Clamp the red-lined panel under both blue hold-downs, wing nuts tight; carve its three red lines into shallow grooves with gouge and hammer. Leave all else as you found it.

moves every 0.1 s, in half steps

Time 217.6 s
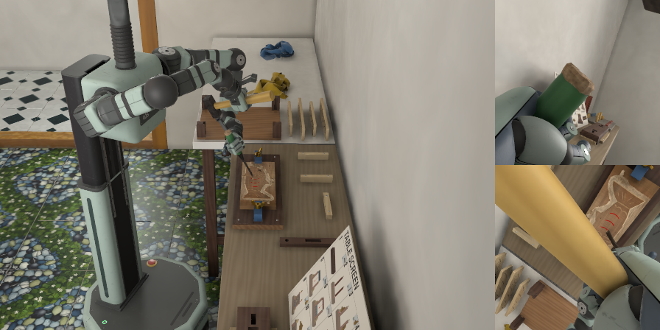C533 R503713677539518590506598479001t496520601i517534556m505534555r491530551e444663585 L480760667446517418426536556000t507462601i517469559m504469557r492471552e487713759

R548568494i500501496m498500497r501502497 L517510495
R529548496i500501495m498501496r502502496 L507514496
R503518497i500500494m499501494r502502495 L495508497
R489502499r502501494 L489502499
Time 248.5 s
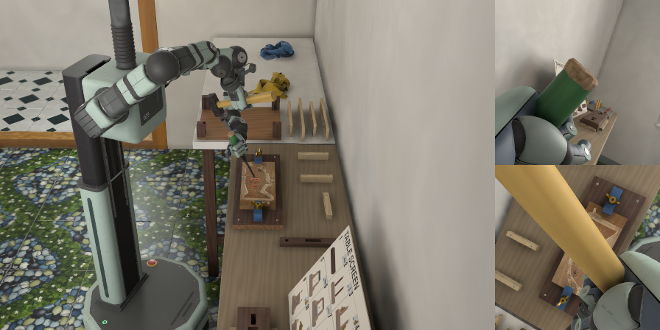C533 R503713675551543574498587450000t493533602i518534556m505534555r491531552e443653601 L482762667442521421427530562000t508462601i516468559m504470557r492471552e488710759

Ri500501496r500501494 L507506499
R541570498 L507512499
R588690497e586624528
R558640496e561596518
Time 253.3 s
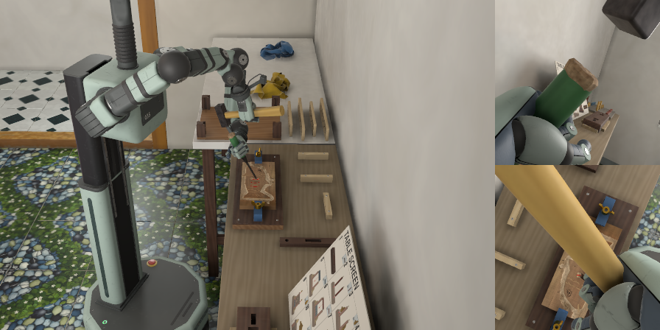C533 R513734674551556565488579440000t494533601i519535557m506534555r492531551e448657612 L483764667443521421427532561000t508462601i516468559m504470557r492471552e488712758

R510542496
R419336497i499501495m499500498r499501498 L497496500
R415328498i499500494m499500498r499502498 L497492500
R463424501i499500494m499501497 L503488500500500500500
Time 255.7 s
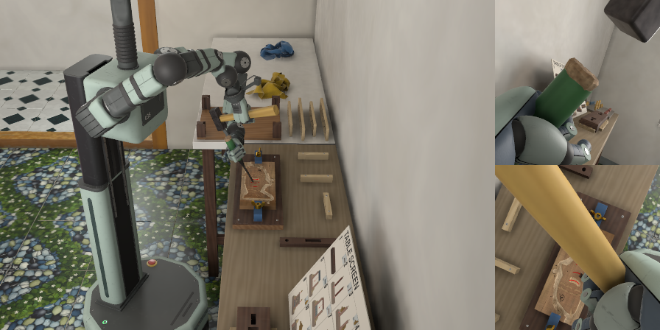C533 R505723668552555565489580440000t493533601i516533555m505533555r491530550e446655605 L480764661443522421427531561000t508462601i516468559m504470557r492471552e490713754

R498492494 L499500496
R570650494498500504500
R563636495i501503499m500501499r500503500 L503500497501502501500
R467424500i502504500r500504500
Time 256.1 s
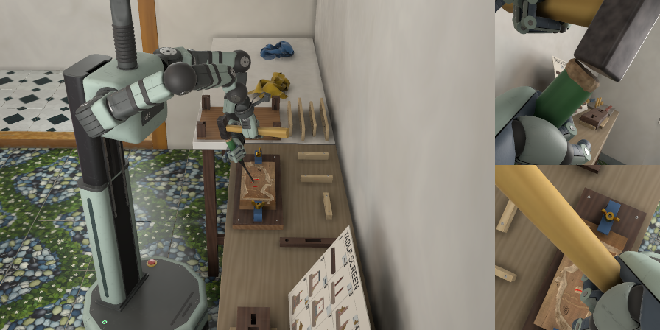C533 R512737668550558565488579440000t493533601i517533555m505533555r492530550e452664609 L481764661442522421427529562000t508462601i516468559m504470557r492471552e490712754

R411314499i502504500m500502498r499505502 L497494500
R425378500r500503499 L483488499
Ri501502498m500502496r500502496
R501498499i500501496m500501495r500501494 L501504499
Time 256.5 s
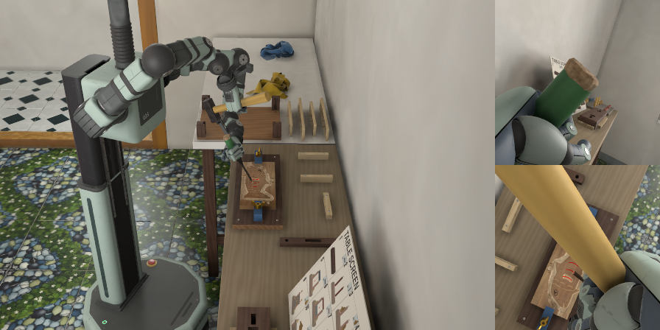C533 R500715668552556564490579439000t493533601i518535557m505534555r492533553e441649604 L479763661442523422427529562000t508462601i516468559m504470557r492471552e491711755

R543570500 L508512500
R592692498
R561642496
R458420498
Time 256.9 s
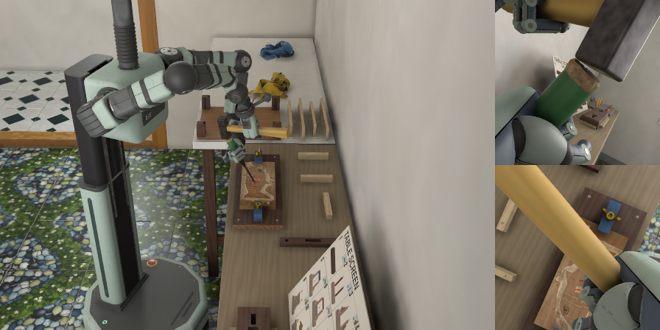C533 R512737668550558565488579440000t493533601i518534556m505533554r492531551e452663609 L481764661442522421427529562000t508462601i516468559m504470557r492471552e491712754

R411312496i499501496m500501499r500501498e421398469 L493494498
R436378498i498502496m500502499r500500494 L492488497
R483466496m500503498r500501494 L500490497
L510504499
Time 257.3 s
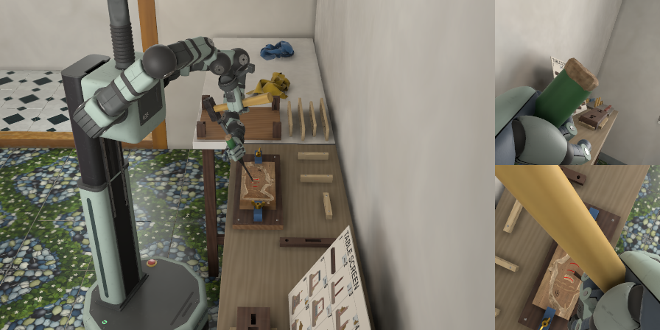C533 R501715668552556564490579439000t493532601i516534555m504534555r491531551e441650604 L480763661442523422427529562000t508462601i516468559m504470557r492471552e491711754

R543570497i500501496m501502497r501501494 L508512500
R591692497m501502496
R558642496
R458422498
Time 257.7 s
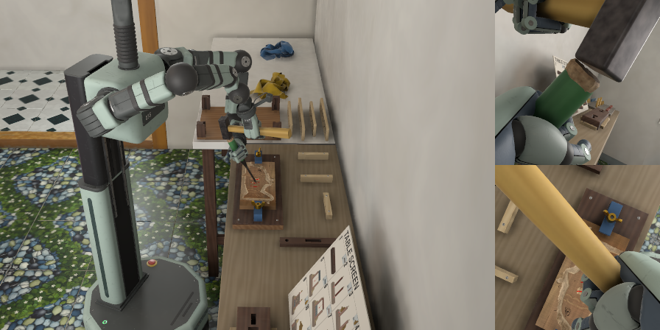C533 R514738668550558565488579440000t493533602i516533555m505533554r492530549e452664609 L482764661442522421427530562000t508462601i516468559m504470557r492471552e491712754

R411312496i502503499m499501499r499503501 L493494498
R436376501i503503500m499501498r498503500 L493488498
R483464499i503503500m498502498 L501490499499500501500
Rm499502497r499502497 L510504499
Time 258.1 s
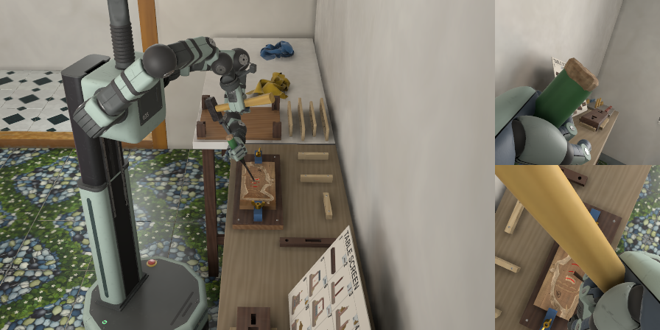C533 R503715668552556564490579439000t493532601i519534557m504534555r491532553e441650605 L482763661442522421427529562000t508462601i516468559m504470557r492471552e491711754

R543572500i500502497m499502495r500501494 L507512499
R591692497i498501496m501501495r501501494
R558642496
R458420498
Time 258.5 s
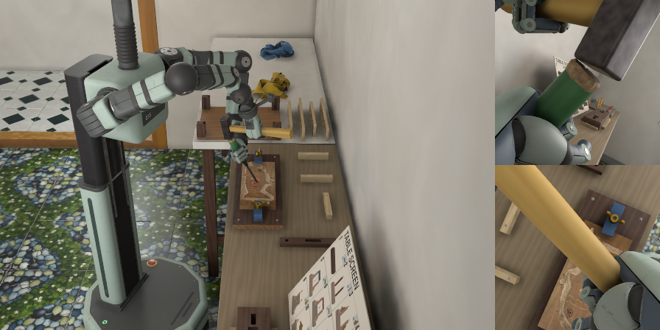C533 R515737668550557565488579440000t493533601i517534556m504533554r491531550e452664609 L484764661442522421427530562000t508462601i516468559m504470557r492471552e491712754

R409312498m501501499r501502499 L494494500
R433376500i500502496m501502499r501501496 L491488502
R480466499m501503498r501502495 L499490501
Ri500501496r500501494 L510504499
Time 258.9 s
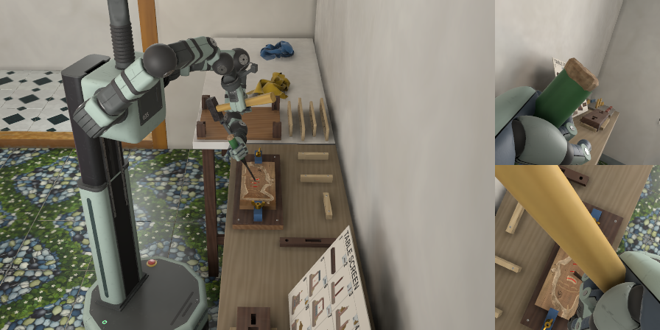C533 R504715668552556564490579439000t494533602i517533555m505534555r492531552e441650606 L483763661442522421427530562000t508462601i516468559m504470557r492471552e491711754

R543572497m500502497r500501494 L509512498
R590692495m500502496
R558640496e565594519
R459422499
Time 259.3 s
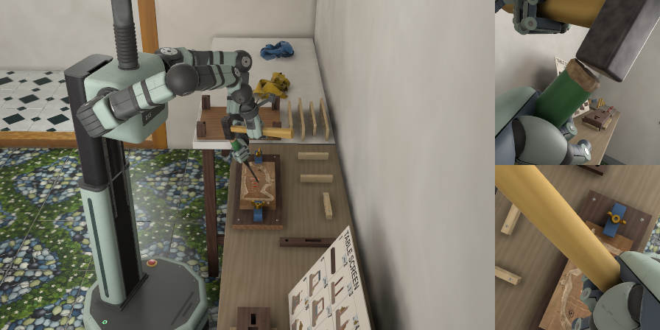C533 R516738668550557565488579440000t494533602i517533555m505533554r492530549e453665610 L485764661442522421427530562000t508462601i516468559m504470557r492471552e491712753

R411312499i501503499m499501499r499503501 L494494500
R435376502m499501498r499503499 L491488502
R482464500i501504500m499502497 L500490503
Rm500502496r500502496 L510504502
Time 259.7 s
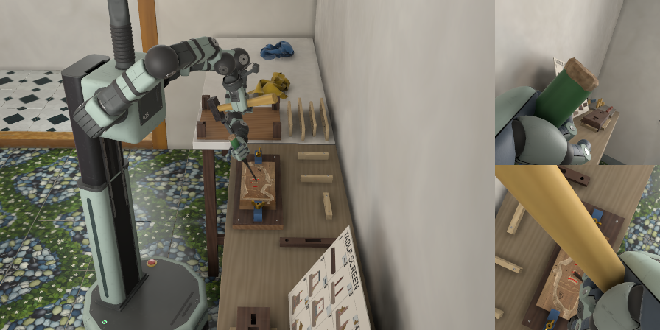C533 R505715668552556564490579439000t493532601i517534556m504534555r491532553e442651606 L484763661442522421427529562000t508462601i516468559m504470557r492471552e491711754

R543570500i500503498m500501495r500501494 L508510500
R591692497i500502497m501501495r501501494 L499504499
R558640496
R458420498 L499500499
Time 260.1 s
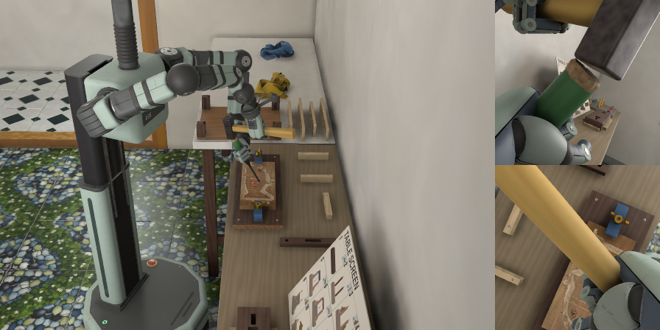C533 R517737668550557565488579440000t494533602i517534556m505533554r492531550e453665611 L486764661442522421427530562000t508462601i516468559m504470557r492471552e491712754

R407312497i500501495m500501500r499502499 L493494498
R429378502i500500494m500502499r499502496 L487490501
Rr499502496 L494490500
Ri500500494m500503498r500501494 L506504500
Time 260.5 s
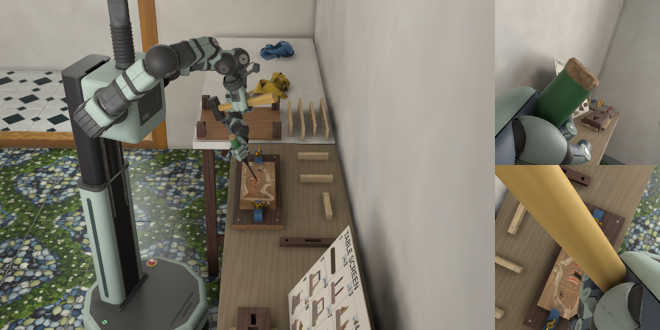C533 R505715668552556564490579439000t493532602i517533555m505534555r491531552e442650606 L484763661442522421427529562000t508462601i516468559m505470557r492471552e491711754

R541572498m499502497 L507510499
R590692495m499502496r501501494
R558642496 L496500498
R458420498 L499500499
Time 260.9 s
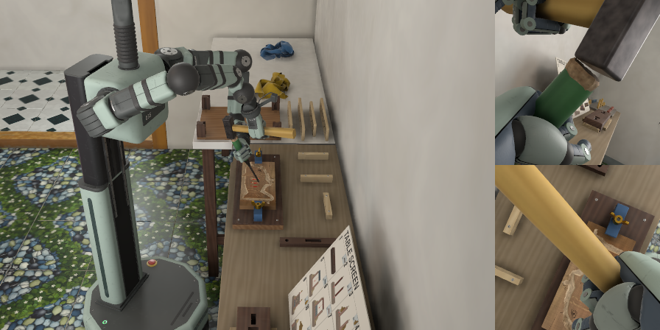C533 R517737668550557565488579440000t493533601i517532554m504533554r492530549e453665611 L486764661442522421427529562000t508462601i516468559m505470557r492471552e491711754

R405312499i501504501m501501499r499503501 L492494500
R425378500m502501498r499504500 L484486501
R470484500i501505502m503502497 L480482502
R501552501i500504501m502502496r500502497 L477496502
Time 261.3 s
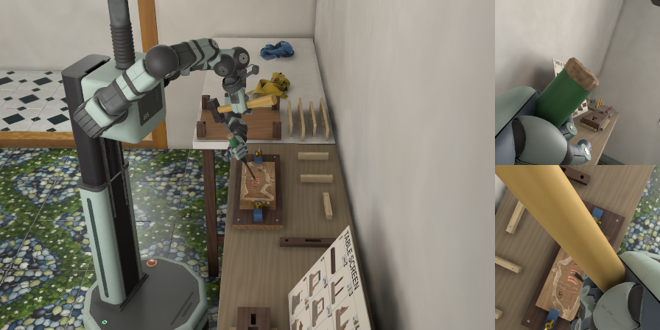C533 R504718668552556564490579439000t493533602i518535557m506534555r491532553e442651606 L482761662442522421427529562000t508462601i516468559m505470557r492471552e491710755

R508564500i500503499m501501495r500501494 L480508502
R504544499i499501496m499501494 L486512499
R497518497 L487508498
R492502497 L490502498
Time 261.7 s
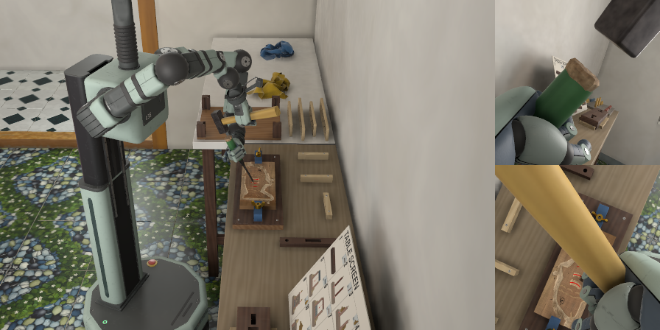C533 R507727668552556565490579439000t493533602i517535557m505533554r491531552e446655606 L480764662442522421427529562000t508462601i516468559m504470557r492471552e491712754

Ri501500495m499501499r500500496
Ri502500494m499502499r501501495
Ri502500494m499503498r501501494
Ri501500494
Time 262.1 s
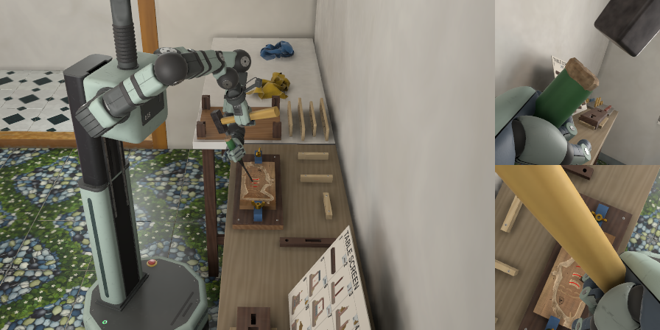C533 R507728668552556564490579439000t493533601i518534555m504534555r492531551e446656606 L480764662442522421427529562000t508462601i516468559m504470557r492471552e491712754

R493488498503498503500i500500494m499502497r501501494
R474448504514492498500i499501494m500502496r501501494 L497500500
R470432508526488496500 L497502500497498500500
R527560503520492498500e537566470
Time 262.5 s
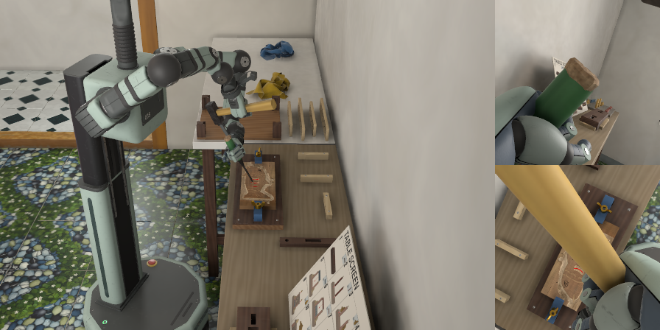C533 R504719670550546574497586449000t493533601i517533554m504533554r492530550e443654599 L479764662443522421427530561000t508462601i516468559m504470557r492471552e490712754

R581678498
R523548501i500503499m501501499r499503500
R431344500i500504501r498504500 L504498502
R412330498i501505502m501502498r497504501 L489492502e497496508
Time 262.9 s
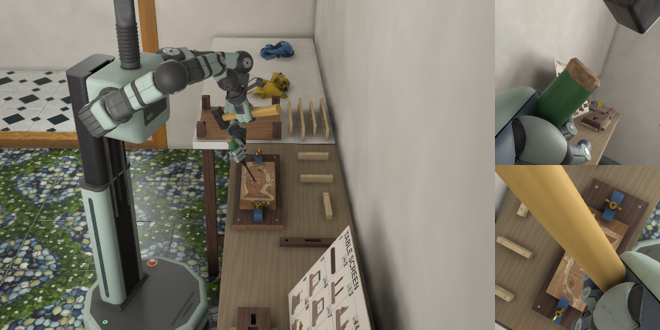C533 R504718670549545575497587450000t493533602i517534556m505534555r491532552e445657597 L481764662443522421427530561000t508462601i516468559m504470557r492471552e490712754

R446428497m500502496r498502497 L483486496
R490490495i501503499m500501495r499501495 L496496496
R520524495i500501496m500501494r501501494 L509510498
R570632497
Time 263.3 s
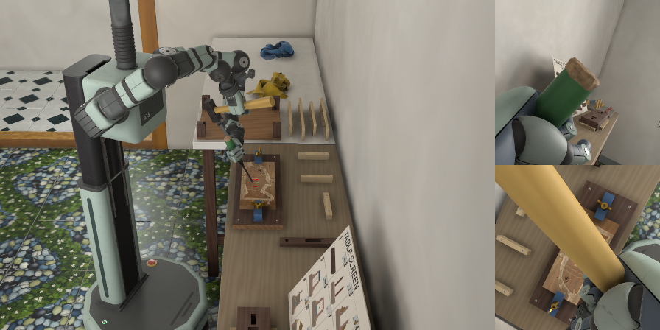C533 R504719670549545575497587450000t493533602i517535557m505534555r491532552e442654596 L480764661443521421427530561000t508462601i516468559m505470557r492471552e490713755

R592702498 L499502499
R514546498
R422338497i500501496m500501500r501501498 L497496500
R414328496i500500494m500502499r501501497 L492490500
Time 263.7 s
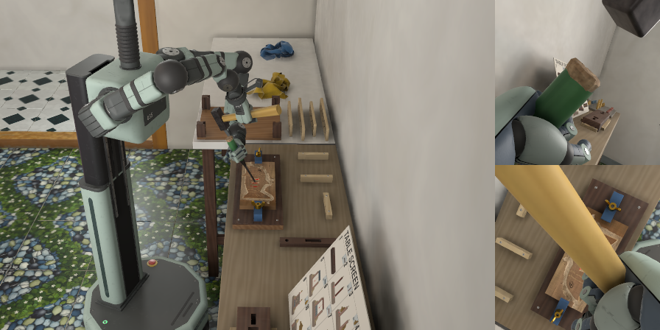C533 R507724670549545574496587450000t493532602i517534556m505533555r491532553e445657597 L481764661443522421427531561000t508462601i516468559m504470557r492471551e490713755

R455424497i500500494r501501494 L492486497
Rm499503497r501501494 L503498497
R521522497i500501494m499502497e518520502 L510510499
R567630497i500501495m499502496 L504510499
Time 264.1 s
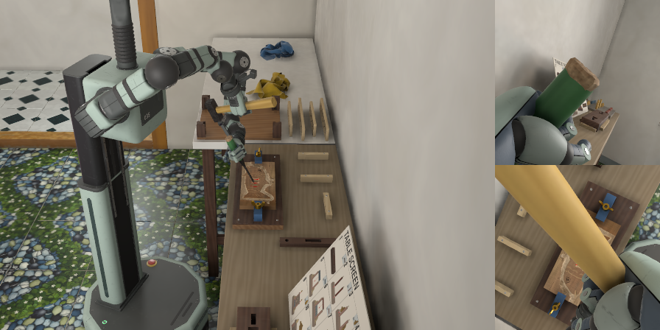C533 R505719670549545574496586450000t493533601i517533555m504534555r492531551e442654597 L481764661443521421427530561000t508462601i516468559m505470557r492471552e490713754

R589700498
R511542498
R421338498 L500496500
R415328498i501504500m502501499r498503500 L496494501
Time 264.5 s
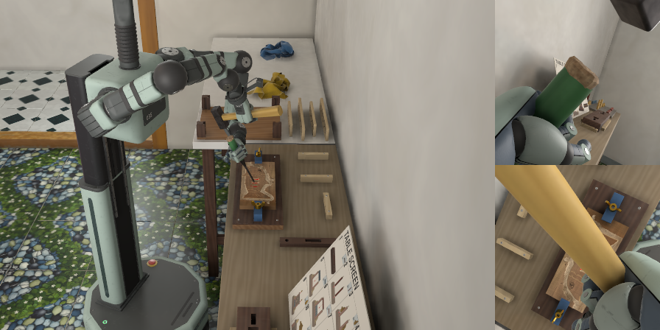C533 R505718670549545575497587450000t493532601i517532554m504534554r493530550e445658597 L481764661443522421427530561000t508462601i517468559m505470556r492471551e490712754

R456428499i501505502 L496490498
Rm503501498r497503499 L504498499
R520520498i500504500m502502496r498502497 L510510499
R564628497i500503498m501501495r499501495 L501508499
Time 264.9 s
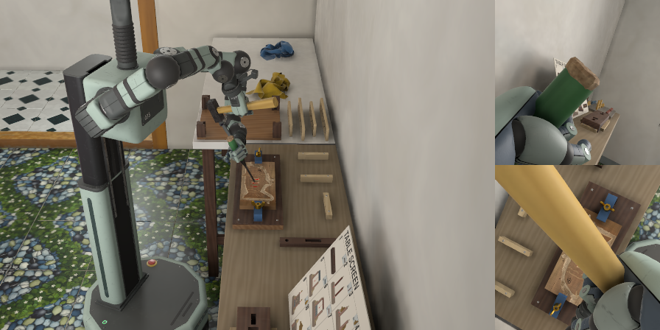C533 R506719670549545574497586450000t493533602i517535557m506534555r490532552e442654597 L482764661443521421427530561000t508462601i516468559m505470556r492471551e490713754

R588700497i499501496m499501495r501501494
R513544496
R422338497i500500495m498501499r502501498e432410472 L499496499
R415326498i501500494m498501499r502502498e429408475 L494494500
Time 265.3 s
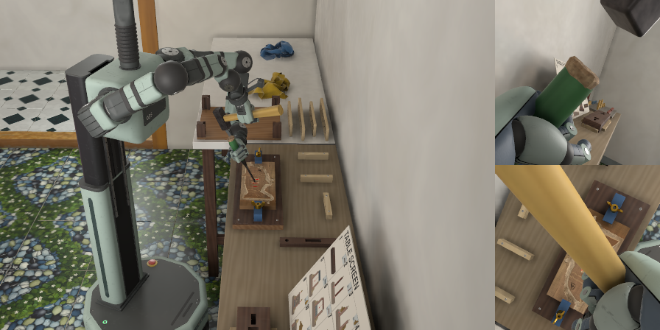C533 R505718670549545575497587450000t493533601i517534556m505533555r491531551e446658597 L482764661443522421427530561000t508462601i517468559m505470556r492471551e490712754

R456426499i502500494m498502498r503502496 L494490500
R499490499i502500494m498502497r502502495 L504496499
R520522498i502500494m499502496 L510510499
R564628497i501501495m501502496r500501494
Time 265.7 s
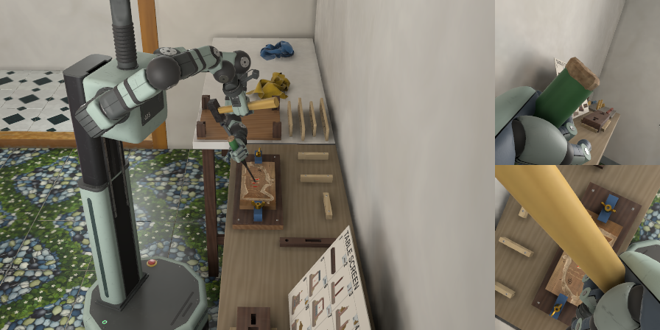C533 R507719670549545574497586450000t493533601i518532554m503533555r493531551e443655597 L482764661443521421427530561000t508462601i516468559m504470556r492471551e490713754

R588700497
R511542498
R422338497
R418328498i498504501m501501499r497504500 L496494501
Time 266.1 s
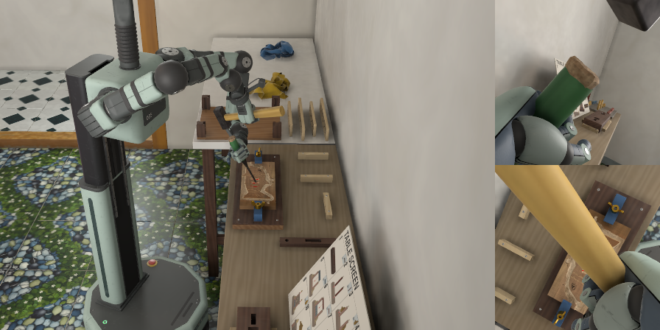C533 R506718669549545575497587450000t493533602i518532554m504534555r493530550e446658598 L483764661443522421427530561000t508462601i516468559m505470556r492471551e491712754

R459426499i498505502m501501498r497503500 L499490501
Ri499505502r497504500 L508496500
R521522500i499505501m501501496r498502497 L511510498
R565628498i500503498m501501495r500501494
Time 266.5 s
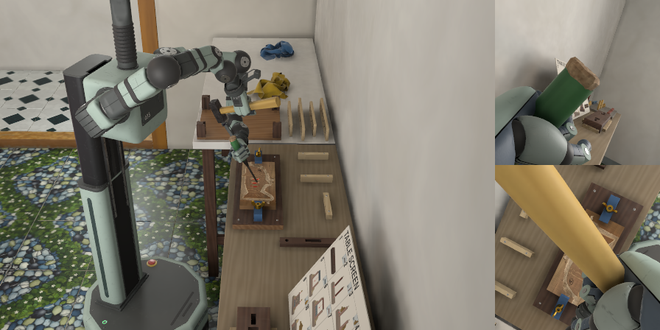C533 R508719670549545574496586450000t493533602i516536558m505534555r490532552e443654598 L484764661443521421427530561000t508462601i516468559m504470556r492471551e491713754

R588700497i500501495m500501494r502501494
R510542496e521532503 L497500500
R422338497i502499494m499501499r502501498 L497496500
R415328498i502500494 L491490502
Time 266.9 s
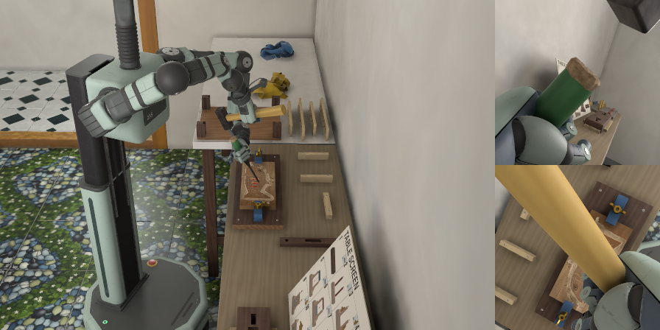C533 R508718669549545575497587450000t493533602i517534556m504533555r492531551e446658598 L485764661443522421427530561000t508462601i516468559m504470556r492471551e491712754

R456428502i503500494m499502499r501501494 L493486501
Ri502500494m500503498r501501494 L504498499
R521522500r500501494 L510510499
R567628497i500501495m500502497r500501493 L504510499
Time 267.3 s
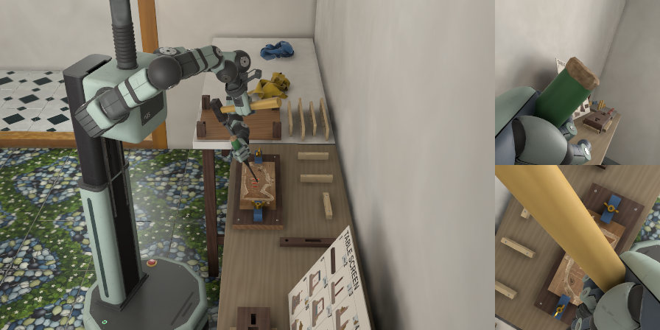C533 R509719670549545574496586450000t493533601i519533554m504534555r492531551e444655598 L485764661443521421427530561000t508462601i516468559m504470556r492471551e491712754

R590700495
R510542496
R419338497 L497496500
R408326499i498504501m501500499r499504502 L484486501
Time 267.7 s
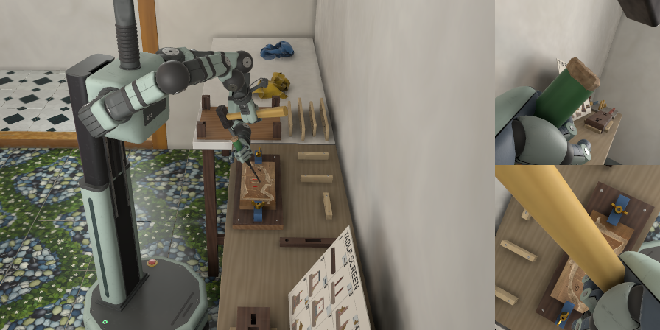C533 R512723669549545574496587450000t493533601i518532554m504534555r492530549e446658599 L486764661443522421427531561000t508462601i516468559m504470556r492471551e491712754

R442432501i498505502m501500497r498505502 L477478502
R489524502i499505502m501501496 L480488502
R511564501i500504501m501501495 L483504502
R513558499i501503498m500501494r500501495 L484514501
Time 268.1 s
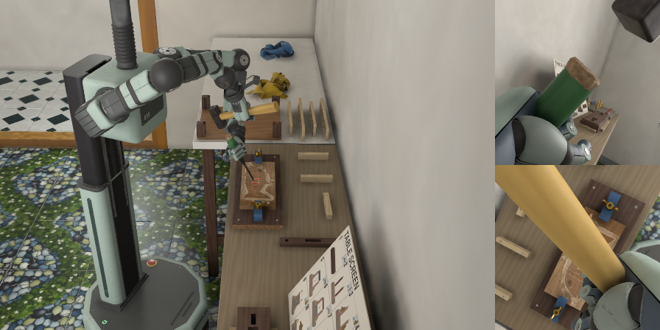C533 R506724670549546574496586450000t493533602i516536558m505533555r490533554e445657598 L481763662443521421426530561000t508462601i516468559m504470556r492471551e490711755

R503532497i501500495r501501494 L489512499
R493508498i502499494m499501498r502499495
Ri502500494r502499495 L492500500
Ri502500494m499502498r502500494
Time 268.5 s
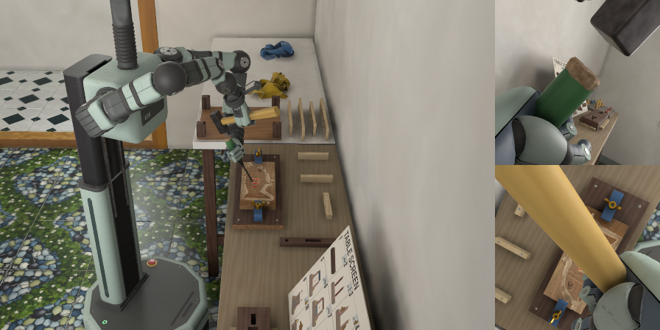C533 R506726670549545574497586450000t493533601i518535556m504533555r492532552e447659598 L480764662443521421427530561000t508462601i516468559m504470556r492471551e490713755

Ri501500494
Ri500500494m500502497r501501494
Ri498501494m501502497
R495490497 L497492500
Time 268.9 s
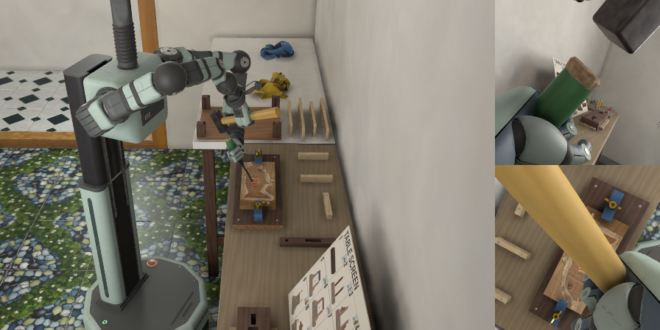C533 R507726670549545574496586450000t493532602i517533555m505533555r493531552e447659598 L480764662443522421427530561000t508462601i516468559m504470556r492471551e490713755

R495478497 L497480500
R496470498 L496470498
R494470500 L496468498
R493476498 L496474498
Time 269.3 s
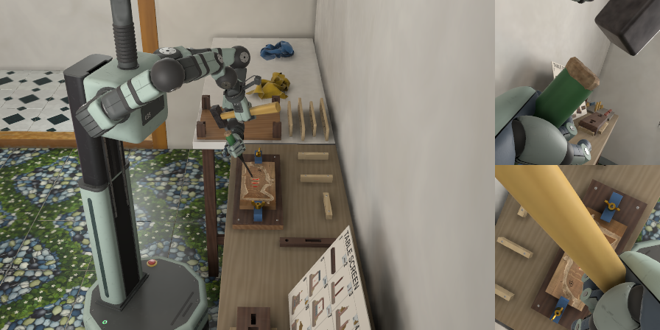C533 R506721670549545574497586450000t493532602i517533555m505533555r493531552e445657598 L480758662443521421426530561000t508462601i516468559m504470556r492471551e490709757

hold
L496496498
hold
hold
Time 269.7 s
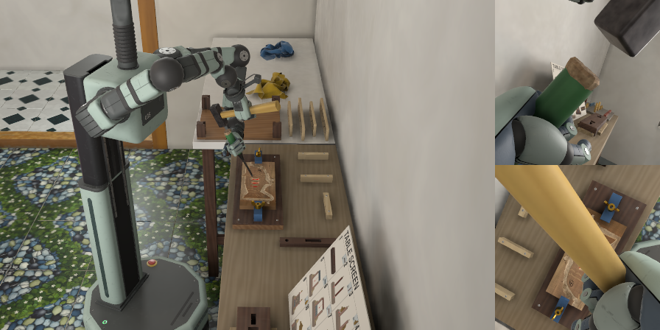C533 R506721670549545574496586450000t493532602i517533555m505533555r493531552e445656598 L480758661443521421426530561000t508462601i516468559m504470556r492471551e489708757

R492496494500504506500 L497488500
R488496489500510508500 L497476500501498499500
R483494483499518511500 L499464501501494499500
R479496476498524515500 L497456503500492500500
